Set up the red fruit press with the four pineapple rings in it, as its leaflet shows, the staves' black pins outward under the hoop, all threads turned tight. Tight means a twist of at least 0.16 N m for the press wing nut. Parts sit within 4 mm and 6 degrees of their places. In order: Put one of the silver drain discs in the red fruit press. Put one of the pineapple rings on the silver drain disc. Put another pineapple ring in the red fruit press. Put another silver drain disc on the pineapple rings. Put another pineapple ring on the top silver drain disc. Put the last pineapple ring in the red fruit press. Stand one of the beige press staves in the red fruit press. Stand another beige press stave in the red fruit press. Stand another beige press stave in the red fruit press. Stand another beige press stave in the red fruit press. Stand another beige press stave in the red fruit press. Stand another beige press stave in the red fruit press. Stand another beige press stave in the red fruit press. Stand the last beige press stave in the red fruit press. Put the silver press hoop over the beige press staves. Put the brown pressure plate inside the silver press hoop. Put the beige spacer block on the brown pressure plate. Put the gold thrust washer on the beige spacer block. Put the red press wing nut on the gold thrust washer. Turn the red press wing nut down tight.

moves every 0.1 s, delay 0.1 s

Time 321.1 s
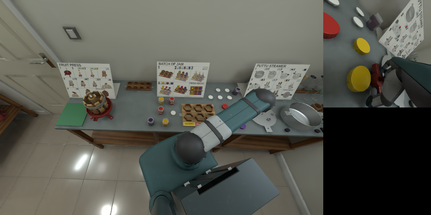C558 R672725369519597484565500576027t516518607i516576608m506544574e600604325 E475558

Ri501495500
Rt501503500i501495500
Ri501495500
Ri500495500
Rt500503500i500495500
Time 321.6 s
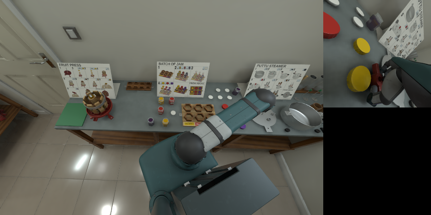C558 R672725369519597484565500576018t517523607i517568608m506544574e600604325 E475558

Rt500500499i500499499
Rt500503498i501497498m500500498
Rt500506498i501494497m500500497
Rt500507498m500500497
Rt500508498i501492497m500500497
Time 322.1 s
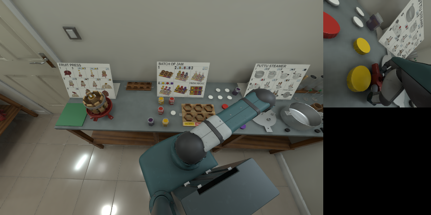C558 R672725369519597484565500576016t517525606i517566607m506544571e600604325 E475558

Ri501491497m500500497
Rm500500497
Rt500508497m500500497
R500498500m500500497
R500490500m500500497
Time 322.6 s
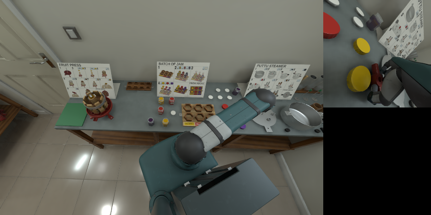C558 R672724369519597484565500576015t517526607i517567608m506544566e600603325 E475558

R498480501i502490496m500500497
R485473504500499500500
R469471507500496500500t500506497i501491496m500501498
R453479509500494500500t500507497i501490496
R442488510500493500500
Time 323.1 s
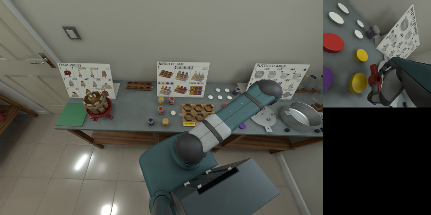C558 R660713372521597485561499579015t517526607i517566608m506545563e594588327 E475558

R436493508500492500500
R434493506500492501500
R434492505500491501500
R434492505500491501500
R434491504500490501500
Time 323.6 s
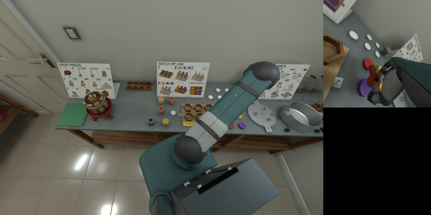C558 R626709374523597489548499588015t517526607i517566608m506545563e582574333 E475558

R434491504499489501500
R434490502499489501500
R434490499500489500500
R434489498500488500500
R434488499500487501500
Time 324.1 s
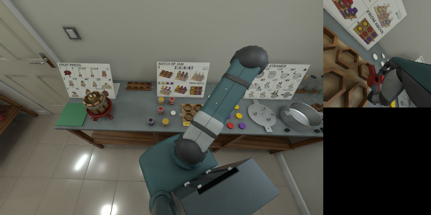C558 R592703374525597494528499596015t517526607i517566608m506545563e566565337 E475558

R434487501500486501500
R434486502500484501500
R434485501500483500500
R434484501500483501500
R434484506500482501500
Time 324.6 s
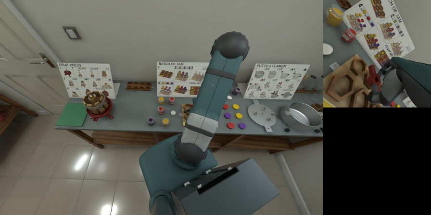C558 R555695374526597502497499600015t517526607i517566608m506545563e546556339 E475558

R434483511500481501500
R434483512499481501500
R434482511500481501500
R433482507500481501500
R432483504500481501500
